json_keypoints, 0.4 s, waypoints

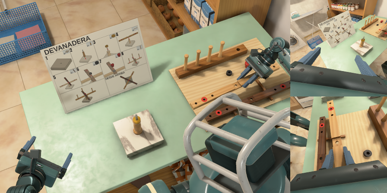R 480 -369 74, -5 69 -72, 100 7 0, 30. L 359 439 336, 76 -44 -48, -63 -69 -36, 110. Base. Camera -190 323 1291, 53 -19 -83, -39 -92 -4
{"right": {"points": [485.2, -451.7, 160.5, 455.0, -370.8, 73.5, 504.4, -367.2, 73.8]}, "left": {"points": [267.3, 491.0, 393.5, 317.8, 393.8, 312.1, 399.2, 483.4, 359.4]}, "base": [0.0, 0.0, 0.000]}

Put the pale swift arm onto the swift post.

{"right": {"points": [502.8, -304.6, 200.1, 467.8, -228.2, 113.8, 486.9, -222.1, 113.8]}, "left": {"points": [267.5, 491.3, 393.3, 317.9, 394.0, 311.9, 399.4, 483.7, 359.2]}, "base": [-0.2, -0.2, 0.000]}
